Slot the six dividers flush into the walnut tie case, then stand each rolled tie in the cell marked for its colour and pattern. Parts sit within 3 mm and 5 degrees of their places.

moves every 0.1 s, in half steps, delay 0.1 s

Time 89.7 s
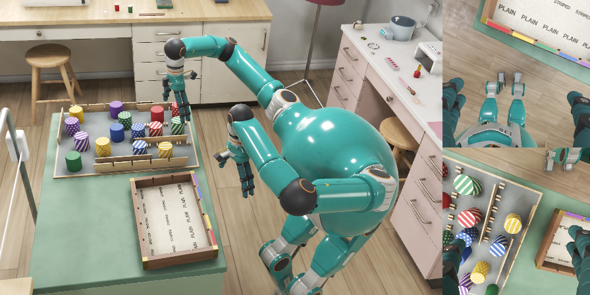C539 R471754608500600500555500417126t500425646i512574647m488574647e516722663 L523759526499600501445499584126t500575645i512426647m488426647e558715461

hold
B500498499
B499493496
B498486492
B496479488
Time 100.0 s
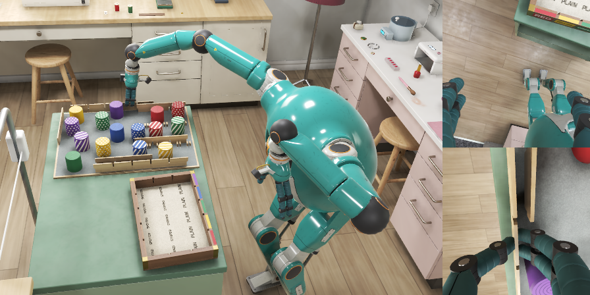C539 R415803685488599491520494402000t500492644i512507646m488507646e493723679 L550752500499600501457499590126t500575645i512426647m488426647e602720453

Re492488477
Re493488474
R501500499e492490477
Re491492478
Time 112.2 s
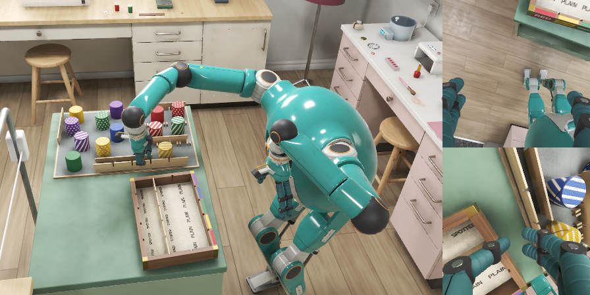C539 R445787578505595529507470595014t500484646i512515646m488515646e473730628 L550752500499600501457499590126t500575645i512426647m488426647e602720453

R486502535506464503500
R486502532506466503500
R489502526504472504500
R492502518503482503500
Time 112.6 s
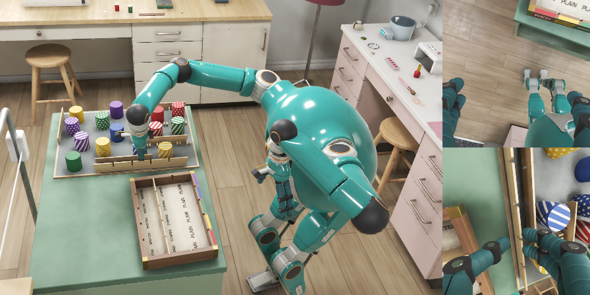C539 R442787585495594533485467593014t500484646i512515646m488515646e473729634 L550752501499600501457499590126t500575645i512426647m488426647e602720453

R497500508
hold
hold
R497524511
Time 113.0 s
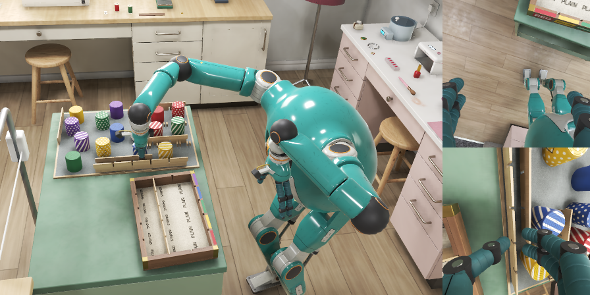C539 R441787587494594533482466592014t500484646i512515646m488515646e473729636 L550752500499600501457499590126t500575645i512426647m488426647e602720453

R495548521500502500500
R496558520
R498552510
R500546503
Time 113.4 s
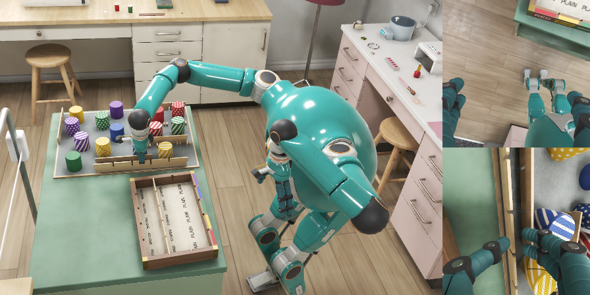C539 R440798590494594534483466592014t500484646i512515646m488515646e472734638 L550752501499600501457499590126t500575645i512426647m488426647e602720453

R500536500
R500522500
hold
hold
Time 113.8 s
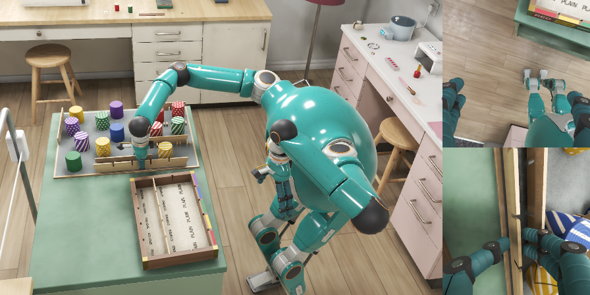C539 R440803590494594534483466592014t500484646i512515646m488515646e472736638 L550752501499600501457499590126t500575645i512426647m488426647e602720453

hold
Rt500505500i500496500m500496500
hold
Rt500505500i500496500m500496500
Rt500505500i500495500m500496500
Rt500505500m500496500
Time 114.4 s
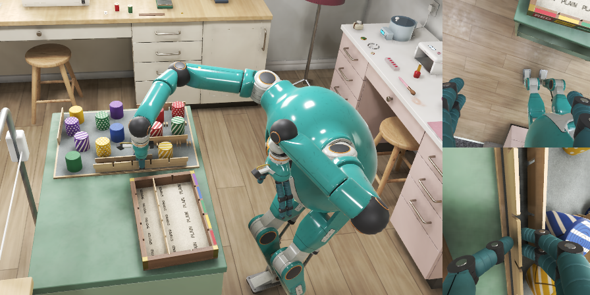C539 R440803590494594533483466592005t500489646i512511646m488511646e472736638 L550752501499600501457499590126t500575645i512426647m488426647e602720453

Rt500505500i500495500m500496500
Rt500505498i500496499m500497499
Rt500516491i500487494m500488494
Rt500526483i500479488m500480489
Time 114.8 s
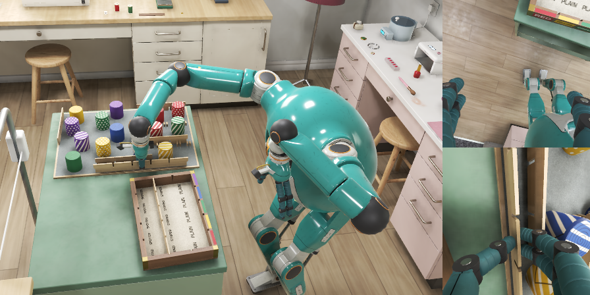C539 R440803590494594533483466592001t500491646i512509647m488509647e472736638 L550752501499600501457499590126t500575645i512426647m488426647e602720453

Rt500529481i500477487m500478488
R500486500m500477488
R500458500i500477488
R500432500
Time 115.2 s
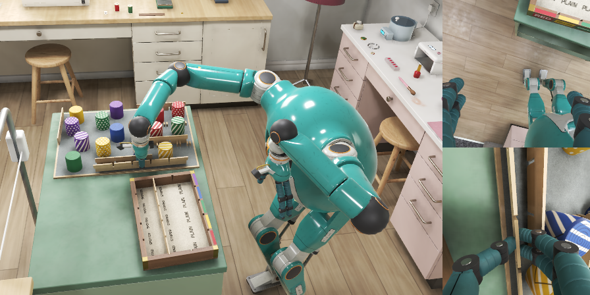C539 R440801590494594534483466592000t500493645i512508646m488508646e472735638 L550752501499600501457499590126t500575645i512426647m488426647e602720453

R500418500
R506426489500508500500
R521446470499522499500e505462470
R530468456499532499500e506468459
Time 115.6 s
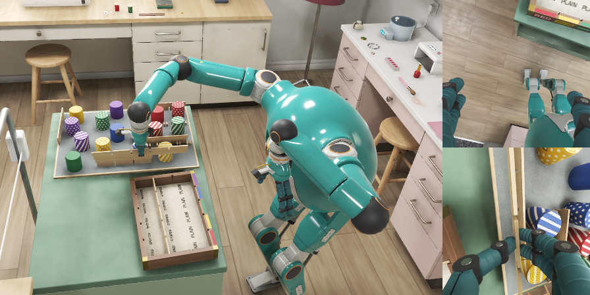C539 R441786588495594533487467593000t500493645i512508646m488508646e474727636 L550752501499600501457499590126t500575645i512426647m488426647e602720453

R532484452497536500500e503482456
R533500450497536500500e502500460
R533502450497536500500e502504460
R535500449497536500500e504502463
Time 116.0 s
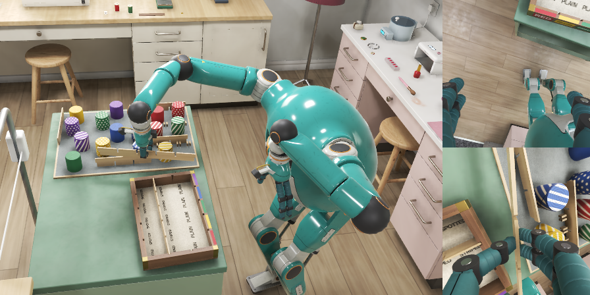C539 R449783578504595531512468594000t500493645i512508646m488508646e474725627 L550753501499600501457499590126t500575645i512426647m488426647e603720453

R533498450496536501500
R533500450496536501500
R533500450497538500500
R533500450497536500500
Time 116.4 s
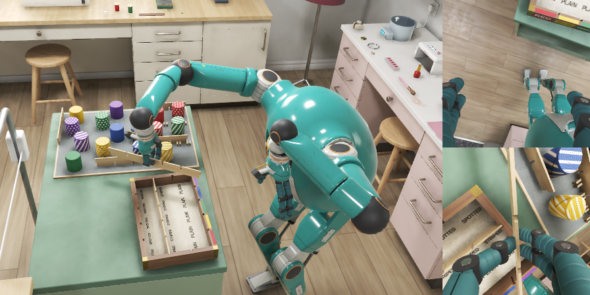C539 R456783567511596527537471588000t500493645i512508646m488508646e475726620 L550752501499600501457499590126t500575645i512426647m488426647e603720453

R535500452496536501500
R535500452497536503500
R535500449497536503500
R533500450497536503500
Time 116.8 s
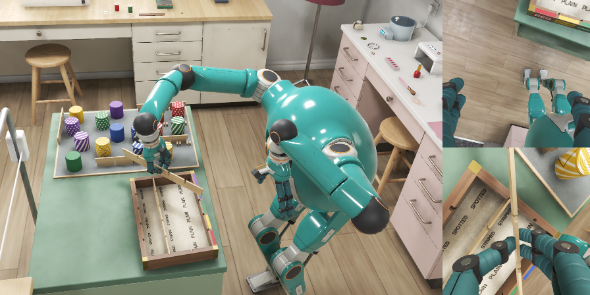C539 R463783556516596521560473575000t500493645i512508646m488508646e477726613 L550752501499600501457499590126t500575645i512426647m488426647e603720453

R535498452496538501500
R535498452496538501500
R535500452499536501500
R533500450500536503500
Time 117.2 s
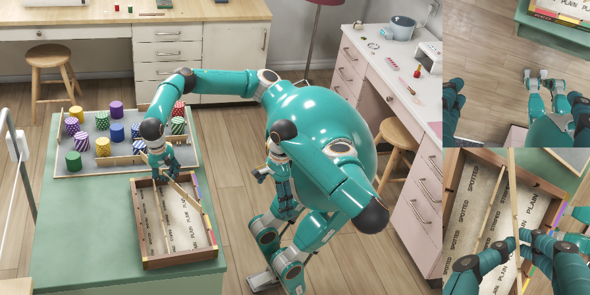C539 R471783545520597513579476557000t500493645i512508646m488508646e479726608 L550752501499600501457499590126t500575645i512426647m488426647e603720453

R533500450497536503500
R535506452497536503500
R533516453499534501500
R526530463500528503500
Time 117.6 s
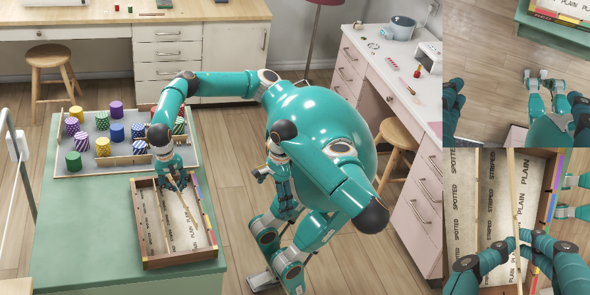C539 R478784534521598507592478534000t500493645i512508646m488508646e481727602 L550752501499600501457499590126t500575645i512426647m488426647e603720453

R515546481
R506544495500504500500
R500522500
hold
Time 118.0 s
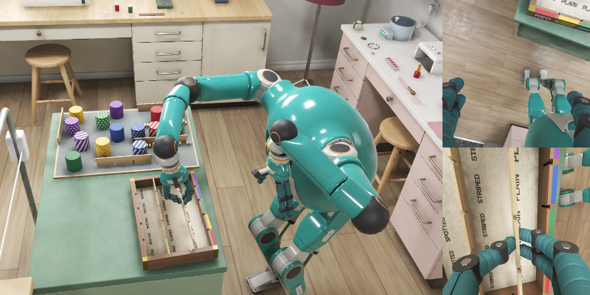C539 R481792530520598505595479525000t500493645i512508646m488508646e481730600 L550752501499600501457499590126t500575645i512426647m488426647e603720453

R500500500
hold
R500500500498502504500
R500498500497502508500
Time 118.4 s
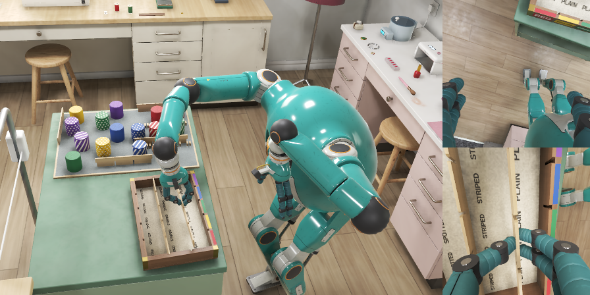C539 R481792530519598505595480524000t500493645i512508646m488508646e481730601 L550752500499600501457499590126t500575645i512426647m488426647e603720453

R500496500497502511500e500480508
R500496500497502511500
R500498500498502507500
R499500501
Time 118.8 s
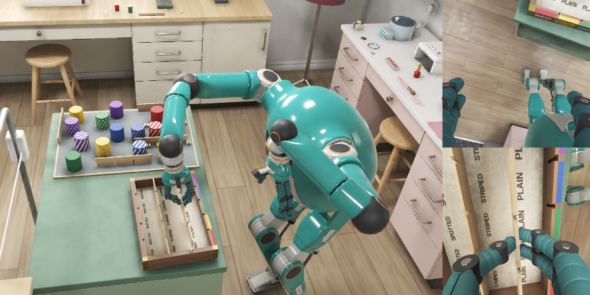C539 R480791530512599503596487523000t500493645i512508646m488508646e481727602 L550752500499600501457499590126t500575645i512426647m488426647e603720453

hold
hold
R500502500
R497506503500500503500
R498508504
